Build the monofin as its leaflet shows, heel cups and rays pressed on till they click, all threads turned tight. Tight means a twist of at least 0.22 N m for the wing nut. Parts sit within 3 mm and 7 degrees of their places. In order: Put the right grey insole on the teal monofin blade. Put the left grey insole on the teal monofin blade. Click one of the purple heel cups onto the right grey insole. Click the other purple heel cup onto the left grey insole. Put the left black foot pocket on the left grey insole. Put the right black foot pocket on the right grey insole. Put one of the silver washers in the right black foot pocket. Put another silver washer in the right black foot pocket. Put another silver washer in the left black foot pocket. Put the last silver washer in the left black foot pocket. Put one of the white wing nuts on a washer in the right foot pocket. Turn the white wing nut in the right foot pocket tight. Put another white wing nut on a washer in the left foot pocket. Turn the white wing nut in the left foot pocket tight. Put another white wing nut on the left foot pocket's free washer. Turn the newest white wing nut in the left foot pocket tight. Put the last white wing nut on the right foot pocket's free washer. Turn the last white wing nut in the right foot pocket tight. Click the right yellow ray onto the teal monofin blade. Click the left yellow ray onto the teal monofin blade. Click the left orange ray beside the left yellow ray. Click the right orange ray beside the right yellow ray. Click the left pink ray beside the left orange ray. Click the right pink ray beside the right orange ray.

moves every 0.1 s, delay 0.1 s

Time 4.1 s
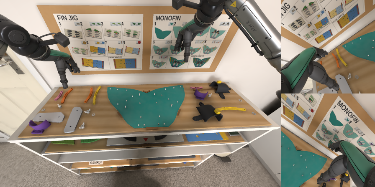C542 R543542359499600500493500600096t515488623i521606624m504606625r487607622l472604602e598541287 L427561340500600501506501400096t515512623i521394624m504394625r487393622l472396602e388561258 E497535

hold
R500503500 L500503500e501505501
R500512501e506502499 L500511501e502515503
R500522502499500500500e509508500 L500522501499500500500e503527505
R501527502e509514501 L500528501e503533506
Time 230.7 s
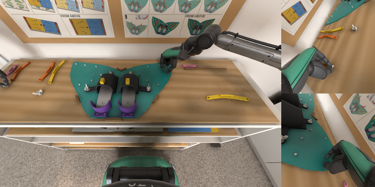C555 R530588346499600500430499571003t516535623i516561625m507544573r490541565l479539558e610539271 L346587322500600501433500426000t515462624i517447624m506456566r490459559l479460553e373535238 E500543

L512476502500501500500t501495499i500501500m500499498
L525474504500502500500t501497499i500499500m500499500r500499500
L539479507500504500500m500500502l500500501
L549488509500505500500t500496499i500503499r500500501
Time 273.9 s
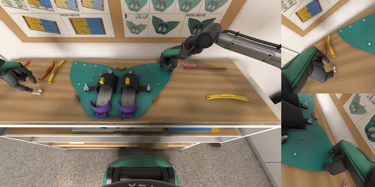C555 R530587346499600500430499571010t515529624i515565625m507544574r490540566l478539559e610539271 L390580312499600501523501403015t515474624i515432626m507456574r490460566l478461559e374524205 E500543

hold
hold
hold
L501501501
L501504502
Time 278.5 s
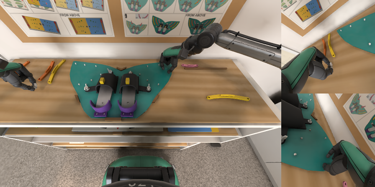C555 R530588346499600500430499571009t515530624i515564625m507544574r490540566l478539559e610539271 L395577313499600501517502402002t515465624i516441626m507456563r490459556l478458551e373524207 E500543

Ri500500501 L536488511499519500500
L537495512500520500500
Rt500499500 L538498512500520500500
L539500512500520499500
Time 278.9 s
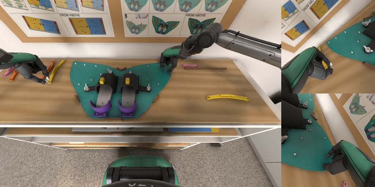C555 R530587346499600500430499571009t515530625i515564626m507544574r490540566l478539559e610539271 L410573318499600501490501401002t515465624i516441626m507455563r490457556l478458551e372526216 E500543

L539500512500519499500
L539500512500519500500
L539499512500520500500
Ri500500499 L539500512500520500500
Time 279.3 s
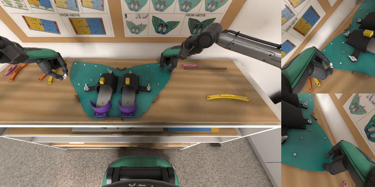C555 R530587346499600501430499571010t515529625i515564626m507544574r490540566l478539559e610539271 L426573323499600501463500407002t515465624i516441626m507455563r490457556l478458551e372530228 E500543

L539500511500520499500
L539500511500519499500
Ri500501500 L538499512500519500500e509506535
L539500512501519500500e511505535
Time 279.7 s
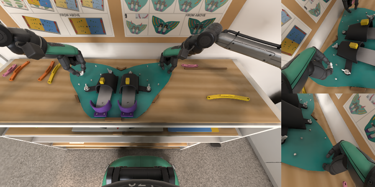C555 R530587346499600500430499571010t515529625i515564625m507544574r490540566l478539559e610539271 L442574327499600500439500421002t515465624i516441626m507455563r490457556l478458551e375533243 E500543

L539499512501520500500
L539501511500520500500
L539499512500519500500
L539500512500519499500
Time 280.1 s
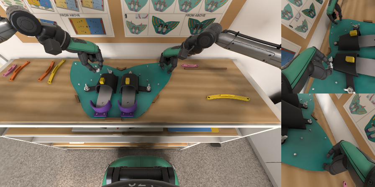C555 R530587346499600500430499571010t515529625i515564625m507544574r490540566l478539559e610539271 L458574332499600501419500441002t515465624i516441626m507455563r490457556l478458551e381536258 E500543

L539499512500519499500
L538500512500519500500e526503534
Rt501500500 L538501511501519500500
L537503511501519500500
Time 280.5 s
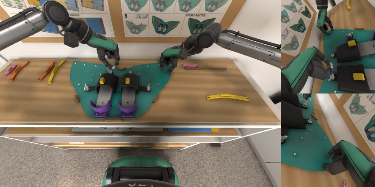C555 R530587346499600500430499571010t515529625i515564625m507544574r490540566l478539559e610539271 L473574337499600501406500465002t515465624i516441626m507455563r490457556l478458551e392538272 E500543

L535506510500518500500
L530510509500515500500
L521516506500509500500
L512516504501504499500
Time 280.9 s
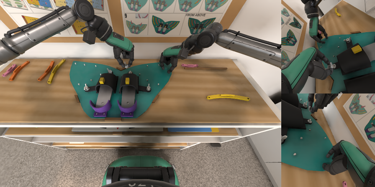C555 R530587346499600500430499571010t515529624i515564625m507544574r490540566l478539559e610539271 L486578341499600501401499486002t515465624i516441626m507455563r490457556l478458551e403541281 E500543

L505510502
Rt500500499
hold
R500500500
L500501500
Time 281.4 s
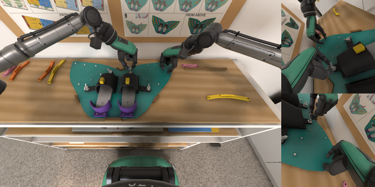C555 R530587346499600500430499571010t515529624i515564625m507544574r490540566l478539559e610539271 L487580342500600502401500487002t515465624i516441626m507455563r490457556l478458551e404542282 E500543

Rt500500501 L500503500
Ri499500501 L500505500
L500505500
L500506499
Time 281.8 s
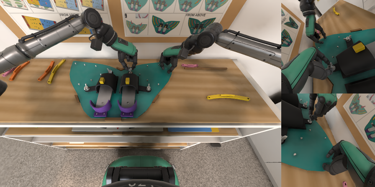C555 R530587346499600500430499571010t515529624i515564626m507544574r490540566l478539559e610539271 L487582342500600502401500486002t515465624i516441626m507455563r490457556l478458551e404543282 E500543

L500506499
L500506500
Ri500501500 L500506500
L500506500
